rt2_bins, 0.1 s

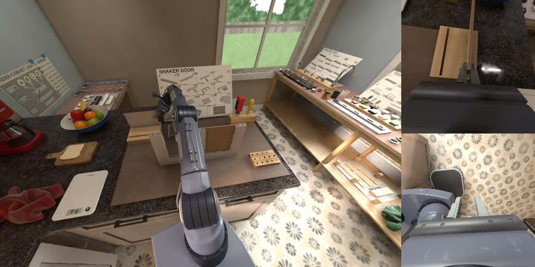R 201 -329 1126, -1 0 -100, 0 -100 0, 32. L 30 863 1044, -65 21 -73, 25 97 5, 6. Base. Head 65 45. Camera 5 75 1594, 30 64 -70, 91 -42 0

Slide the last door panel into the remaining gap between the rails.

0 128 128 128 128 128 128 180 128 128 128 128 128 128 255 128 128 128 128 128
